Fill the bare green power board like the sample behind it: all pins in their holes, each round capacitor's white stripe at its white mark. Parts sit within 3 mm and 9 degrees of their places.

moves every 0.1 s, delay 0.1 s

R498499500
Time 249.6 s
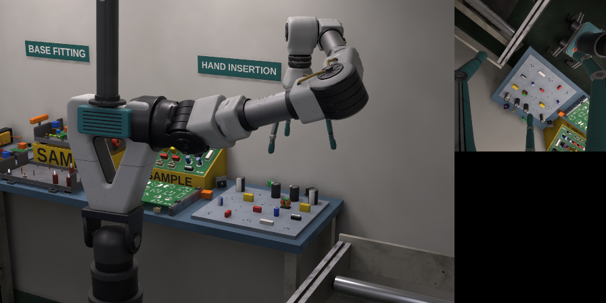C518 R546634688500600500405500532175t500404700i583548700m417548700e556580602

B495501496
B483505486
B467511473
R496496496 B455515464
B450517460
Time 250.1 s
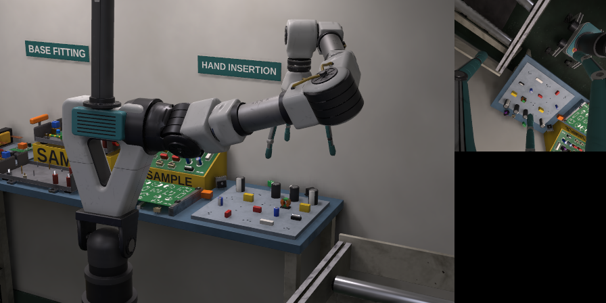C518 R543635675500600500407500537175t500404700i583548700m417548700e550580592

B454515463
B465511472
B481505485
hold
hold
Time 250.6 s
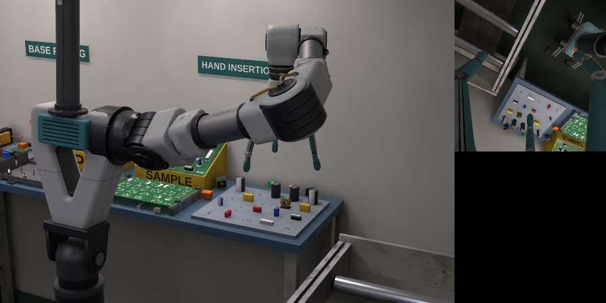C518 R531634648501600500411500545175t500404700i583548700m417548700e530580562

hold
hold
hold
hold
hold
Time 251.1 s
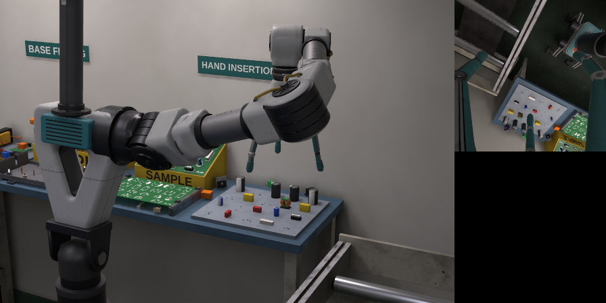C518 R533634649500600500411500545175t500404700i583548700m417548700e530580562

hold
hold
R492502507502503505500t500501500i499500500m501500500
R484507516504507510500t500507500i494497500m506497500
R473514530507510518500t500512500i490494500m510494500
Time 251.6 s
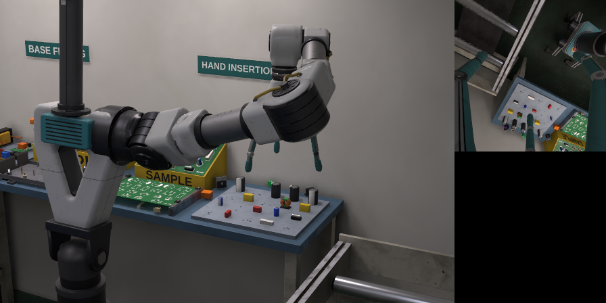C518 R531635650498600501411498546175t500405700i582548700m418548700e530580562

R463521542509512523500t500511500i490494500m510494500
R455525551510512527500t500511500i491494500m509494500
R449527557510512528500t500511500i491495500m509494500e528541525
R448525563509512528500t500511500i491495500m509495500e533555533
R449522566507513527500t500511500i490495500m510495500e535570544
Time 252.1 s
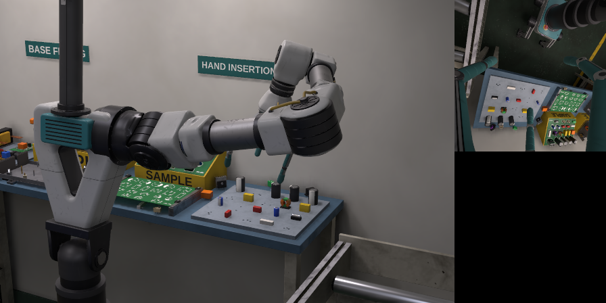C518 R515643667469594514425466557139t500425700i566538700m434538700e538589569

R455516565505512523500t500511500i490495500m510495500e534586557
R461510562502511518500t500511500i490494500m510495500
R466505561500510513500t500511500i491494500m510494500
R467501566496510507500t500511500i490494500m510494500
R468500570493511502500t500511500i490494500m510494500
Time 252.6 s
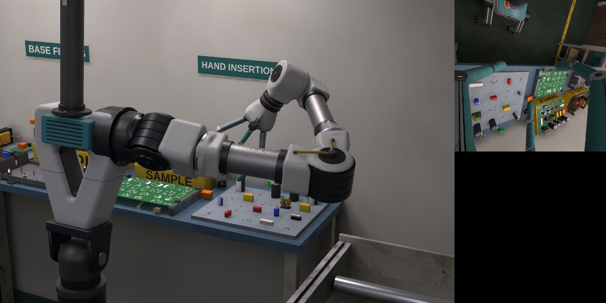C518 R497649695447581525448446566100t500444700i549528700m451528700e552627599

R472500561493509498500t500512500i490494500m510494500
R478501547493507495500t500512500i490494500m510494500
R484502532495505494500t500512500i490494500m510494500
R488503525495504493500t500512500i489494500m510494500
R490504524495504493500t500512500i489494500m511494500
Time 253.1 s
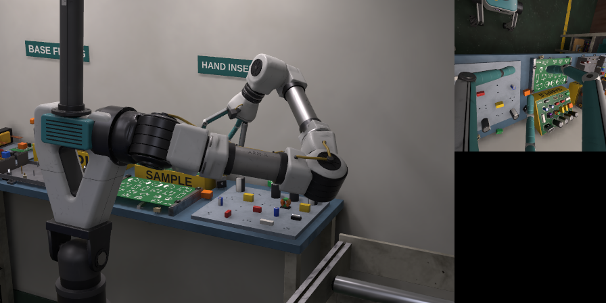C518 R489650713453586522452455575062t500464700i533519700m467519700e552635629

R489504524495503493500t500506500i490494500m510494500e497489532
R489503524495503494500t500506500i495497500m505497500e503465519
R489504522496503493500t500503499i497498499m503498499e507440508
R490505521496503493500t500511497i489494496m511494496e507426504
R492507520496503492500t500501500i499499500m501499500e503420504
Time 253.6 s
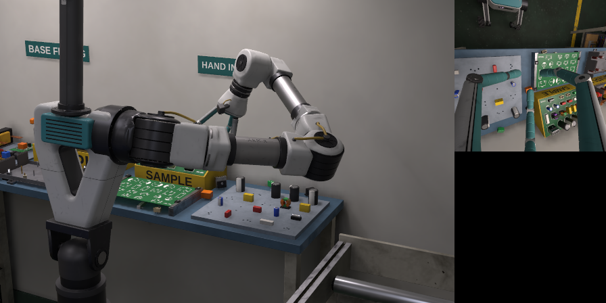C518 R486652722461590518452464580041t500474699i524514699m477514699e552627638

R493509519496503493500t500498501e497422507
R493509519496504493500e492425510
R493509518496504492500
R493509519495504492500e482434519
R491511523494504490500e470424529
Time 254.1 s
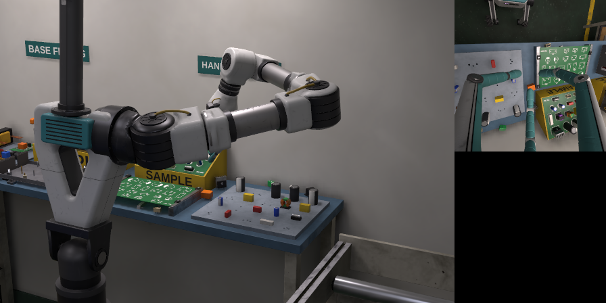C518 R484656729471595514452473583040t500474700i523513700m477513700e551597643

R489514529493504487500e452411543
R488516533491505483500e435410555
R489518534491506481500e425422560
R490517533492506481500e422439558
R492512525494505485500e437460544
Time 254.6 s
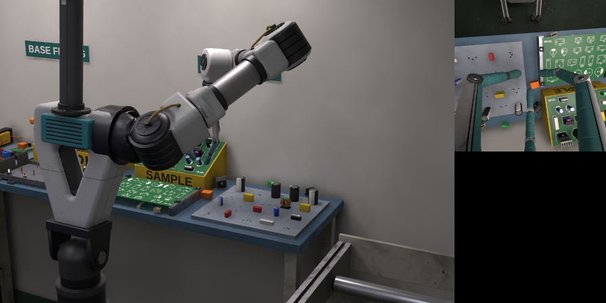C518 R481662740489599504453492588040t500474700i523513700m477513700e532566660

R495506514497503490500
R498502506
hold
R500500499
hold
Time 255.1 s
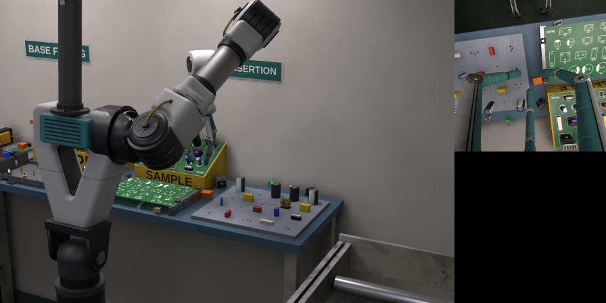C518 R480665745500600500456500590040t500474700i523513700m477513700e515555671

hold
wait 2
R497498499
hold
R497498499
hold
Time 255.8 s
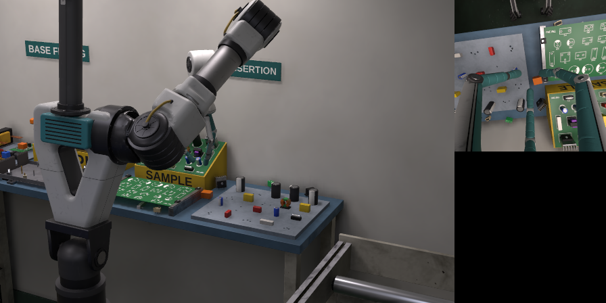C518 R480665745500600500456500590040t500474700i523513700m477513700e515555671

hold
hold
B494503500
B482508500
B468515500
B457521500
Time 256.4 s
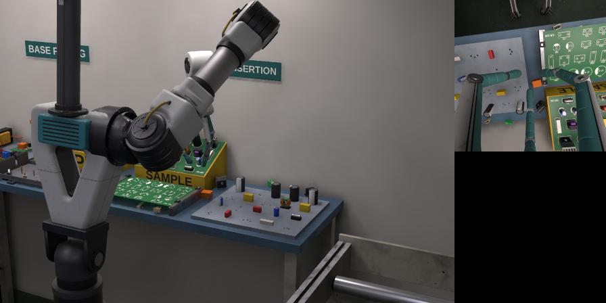C518 R475665740500600500456500590040t500474700i523513700m477513700e509555667

B448525500
B444526500
B444526500
B449523500
B457519499
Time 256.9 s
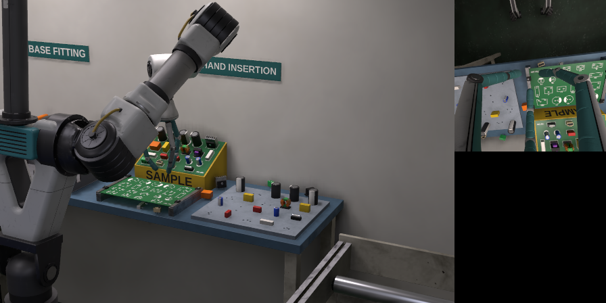C518 R452664724500600500456500590040t500474700i523513700m477513700e489554653

B469514499
B483508500
hold
hold
hold
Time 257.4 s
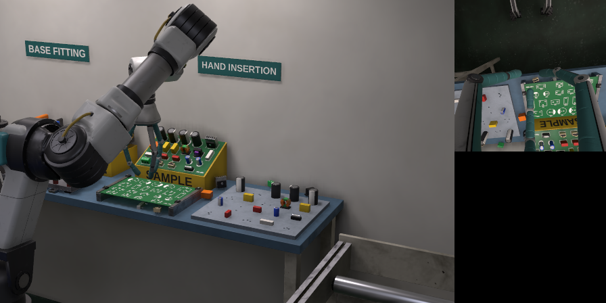C518 R443665716500600500456500590040t500474700i523513700m477513700e478555642

hold
hold
hold
hold
hold
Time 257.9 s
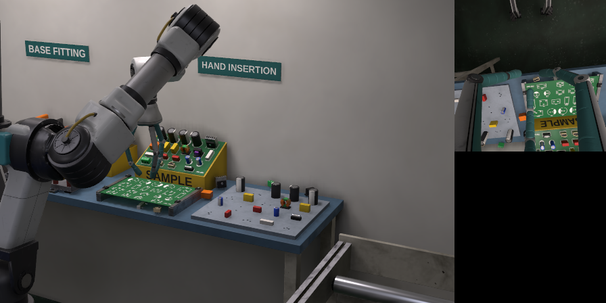C518 R443665716500600500456500590040t500474700i523513700m477513700e478555642

hold
hold
R497502500502495504500t500495500i505503500m495503500
R496506500505490508500t500489500i509506500m491506500
R495511500510484514500t500485500i513508500m487508500
R494514500515480517500t500483500i515509500m485509500
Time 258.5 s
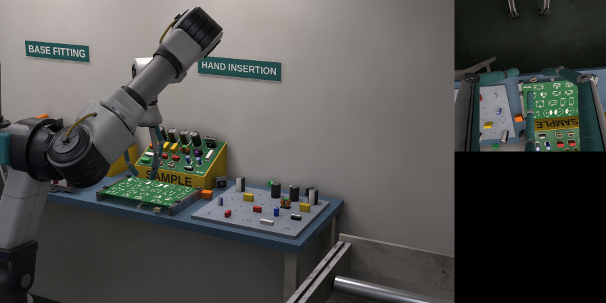C518 R442666716495600503451496587055t500466700i529517700m471517700e480556642

R493517501519478520500t500483500i515509500m485509500
R492519501521478521500t500483500i515509500m484509500
R490520502521480522500t500483500i515509500m485509500
R489520502522481522500t500483500i516509500m485509500
R488520502522484522500t500483500i515509500m485508500
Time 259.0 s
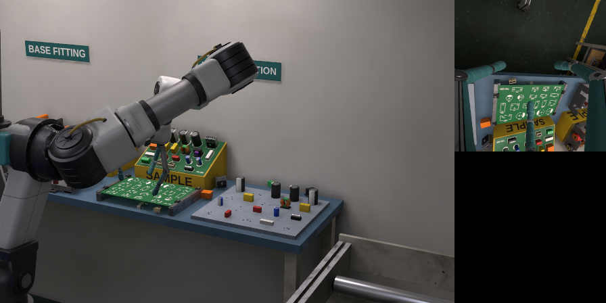C518 R437672718466592521435461565111t500437700i553531700m446531700e500573630

R487519502523486522500t500483500i515508500m485508500
R486518501524489522500t500484500i515508500m485508500
R484516501525492521500t500484499i515508499m485509499
R482515500527496520500t500486499i513507499m487507499
R479513500528500517500t500492500
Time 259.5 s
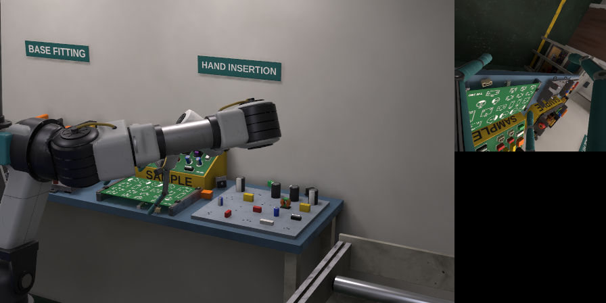C518 R430678720437568537442427537168t500409699i578545700m422545700e513602617

R476512499529505514500i503502500m497502500
R474510499529510510500
R474509499528515505500
R476509499527519500500
R478508500525521496500
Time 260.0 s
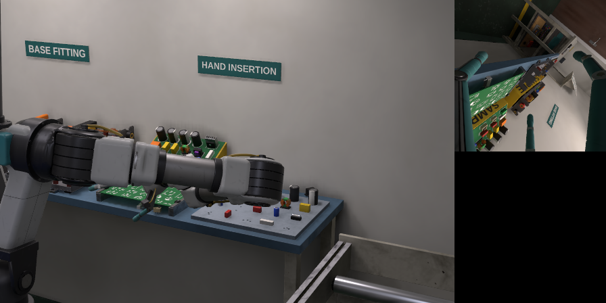C518 R421681722433539563457410510175t500404700i584548699m416548699e515630603

R480508501524523492500
R482507502523524489500
R483507503522524487500
R485508504521524485500
R486509505520524483500
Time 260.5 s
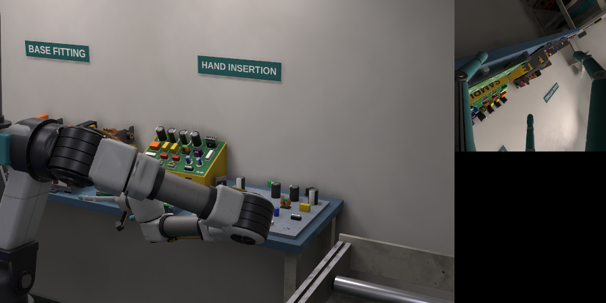C518 R415684724460522589446416496175t500404700i584548699m416548699e509651600

R488510506519524481500
R489511506519524479500e461550529
R490511507519524478500e457548529
R491511507519523477500e455545528
R492509507516521478500e458538524
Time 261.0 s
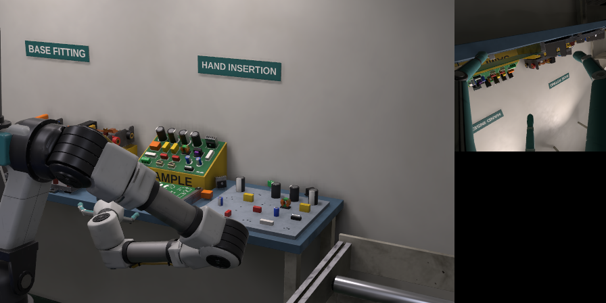C518 R414687728493503600425434496175t500404700i583548699m416548699e496670610

R494507506512517481500
R496503505507512488500
hold
hold
hold
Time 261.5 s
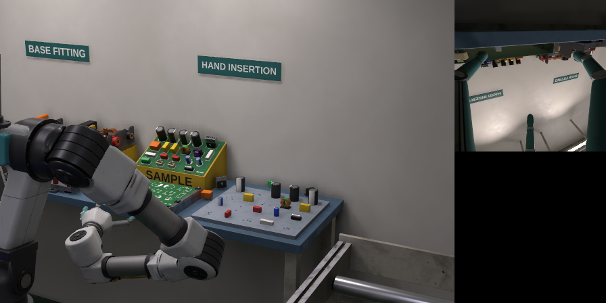C518 R413688730510489599414450504175t500404700i584548699m416548699e483681617

R499499500500500499500
hold
hold
R503500509
R507499518
R510499526
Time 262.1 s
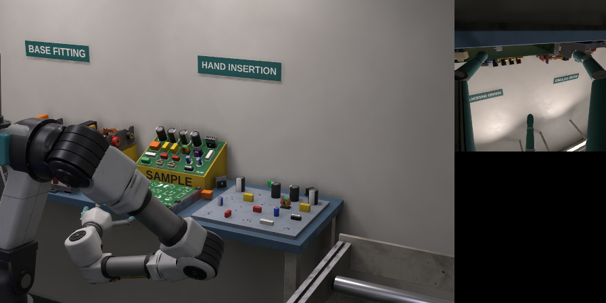C518 R413689730511489599413451504175t500404700i584548699m416548699e483681618

R510499529e502492513
R508499527e502492513
R507499524e501493513
R506499522
R505498520
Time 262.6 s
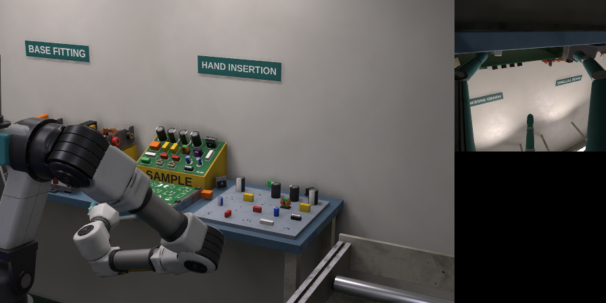C518 R417689741511489599413451504175t500404700i584548699m416548699e483679622

R500499517500499500500
R494499514500497500500
R489499508500492500500
R486499504500487500500
R485499497500481500500e525476498
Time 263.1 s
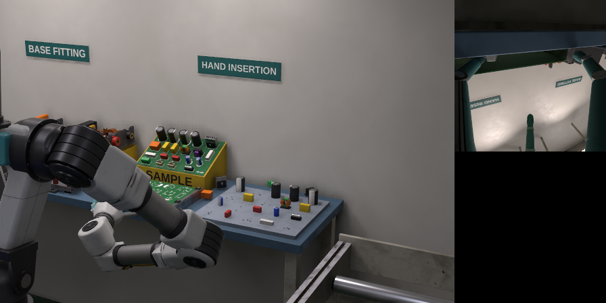C518 R417688747508489599413451501175t500404700i584548699m416548699e482678626

R486499492500475500500e533466495
R490498488500471500500e538458494
R493499486500469500500e539452495
R497500485499468499500e537447500
R499501486499468499500e532442508
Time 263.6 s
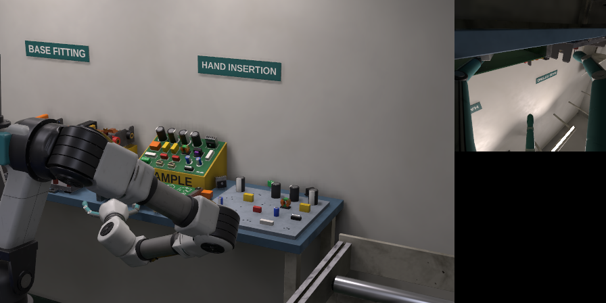C518 R410688745477488597417450474175t500404700i584548699m416548699e493666625

R503501487499468499500e526438516
R506501488499469499500e519437524
R506501490499472499500
R505500492499477499500
R502500495499484499500
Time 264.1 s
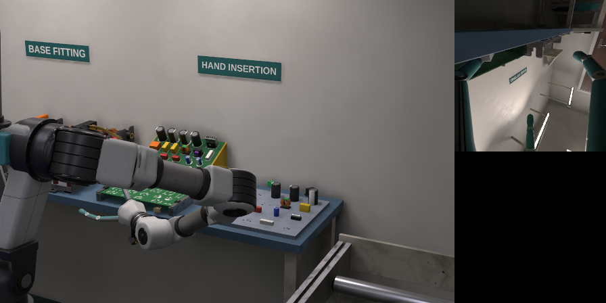C518 R409688739441488580434451443175t500404700i584548699m416548699e503645630

R500499496
R503499498
R509499497t500499500
R515499490
R518499480
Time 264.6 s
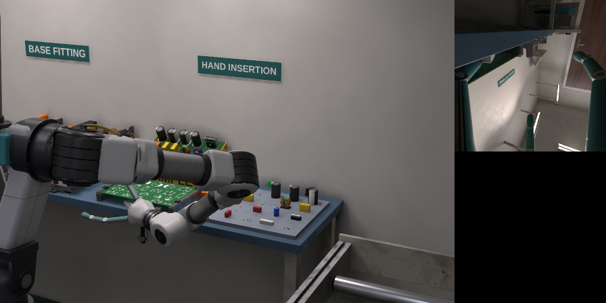C518 R410689736430489571442451435175t500404700i583548699m416548699e503637634

R520499469
R522498461t500501500
R525499454
R526499451
R523499454
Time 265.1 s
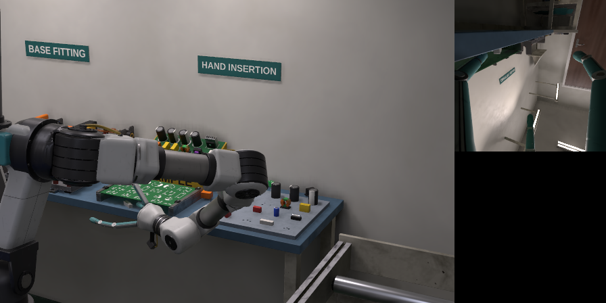C518 R419689725430489571442450435175t500404700i584548699m416548699e509634625

R519498461
R511498474
R506499486
hold
hold
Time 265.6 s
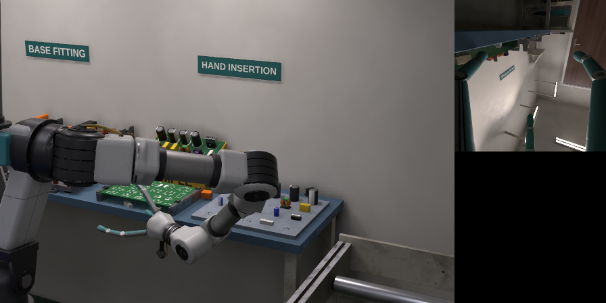C518 R426689712430489571442450435175t500404700i584548699m416548699e513631613

hold
hold
hold
R499499500499506500500t500505500i495497500m505497500
R499498501498512501500t500511500i490494500m510494500
R501496503496520503500t500512500i490494500m510494500
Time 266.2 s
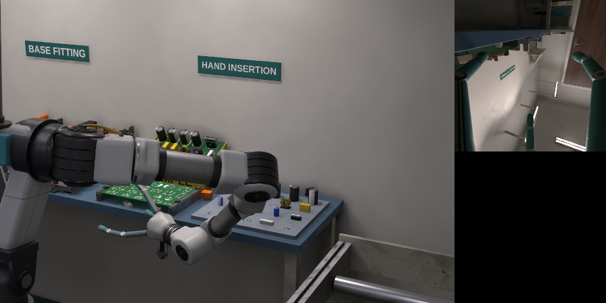C518 R426689712432489572441450437172t500407700i580546700m420546700e514631612

R502495505495525504500t500511500i490494500m510494500
R504494508495528505500t500511500i490494500m510494500
R505494509494529505500t500511500i490494500m510494500e493533477
R507493510494529506500t500511500i490494500m510494500
R508492511493530506500t500511500i490494500m510494500
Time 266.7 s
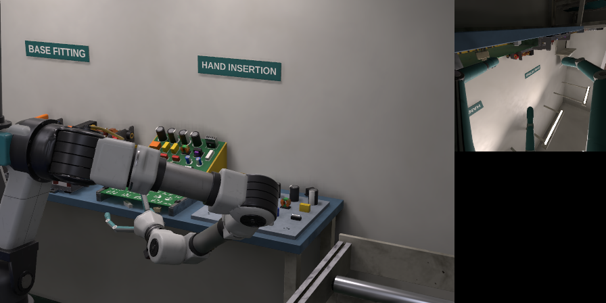C518 R429687716460491591427443462132t500427700i563536700m437536700e513641602

R508492512491530505500t500511500i490494500m510494500
R509491513490530504500t500504500i494497500m505497500e486531508
R510490514488529503500t500518499i477487499m523487499e485527517
R511490514487528502500t500503500i498499500m502499500e484525525
R511489514485528500500t500514499i485492499m515491499e482523532
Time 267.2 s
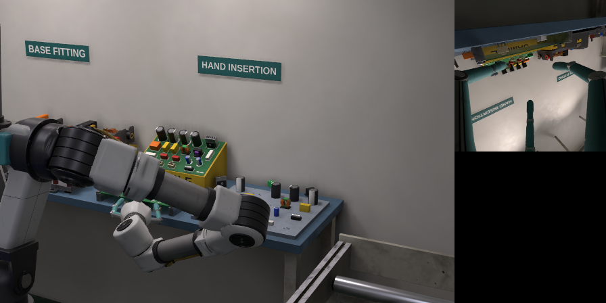C518 R436683722498501600423436499088t500447699i542524699m457524699e508653602

R511489514484527498500t500493500i510506500m490506500e479522540
R510488514482526496500e476519547
R509488514482525494500e474515552
R508489513483521493500t500498500
R506491510485516492500
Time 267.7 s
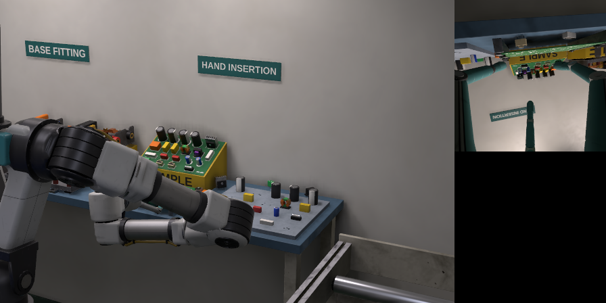C518 R443681727532521592428443539104t500441699i550529699m450529699e500661618

R504493506490510494500
hold
R500498500
hold
hold
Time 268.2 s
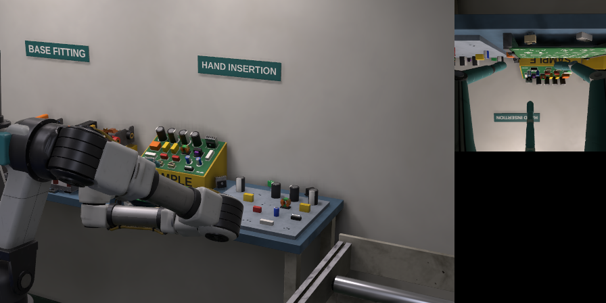C518 R446679729544529585430452553104t500441699i550529699m449529699e494663628

hold
hold
hold
R500499500
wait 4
R497500500495500501500t500506500i495497500m505497500
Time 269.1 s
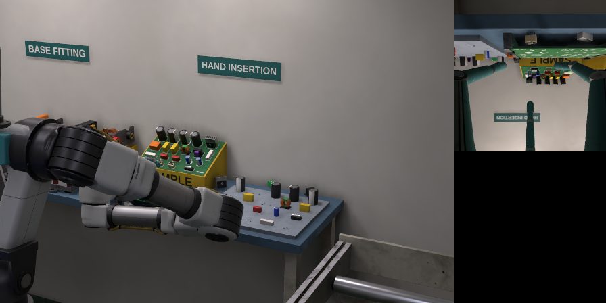C518 R446679729544529585430452553104t500441699i550529699m449529699e494663628

R496501500490500502500t500511500i490494500m510494500
R495502500483500504500t500512500i489494500m511494500
R495504500478499506500t500512500i490494500m511494500
R497505500475497507500t500512500i490494500m510494500e504484511
R499507500474495508500t500512500i490494500m510494500e509480507
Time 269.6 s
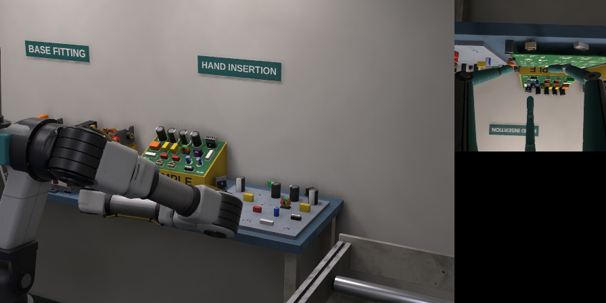C518 R445682729542545579432459560074t500457699i538522699m462522699e493661631

R501507500475492509500t500512500i490494500m510494500
R504507500475490510500t500512500i490494500m510494500
R506507501477488511500t500504499i495497499m505497499
R506506501479487511500t500517496i479488494m521488494
R505505502483489510500t500502500i497499500m503498500
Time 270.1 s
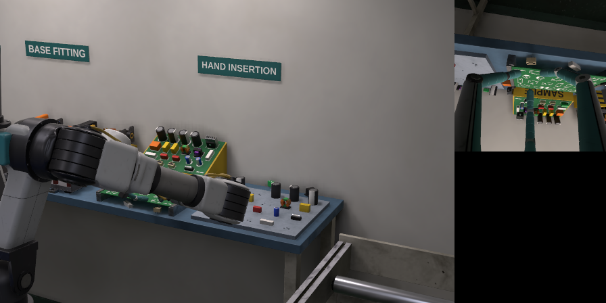C518 R445687728527573563428472564041t500473699i524513699m476514699e498653632

R503503502487492507500t500510498i489494497m511493497
R501502502492495504500t500494502i508504503m492505503
Ri505503502m495503502
R499499500498499501500
Rt500498501
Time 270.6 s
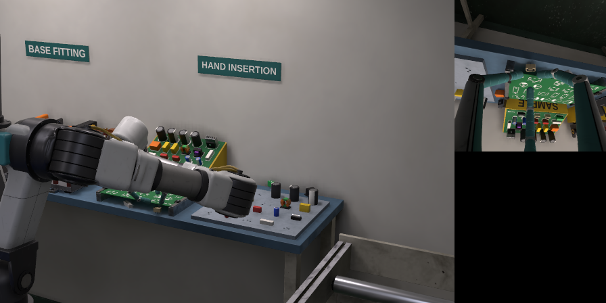C518 R446689728515583554425475561033t500477699i520511699m480511699e501648631

hold
hold
R499504502500501500500
R499510506499502499500
R500515509
R501517511499502499500
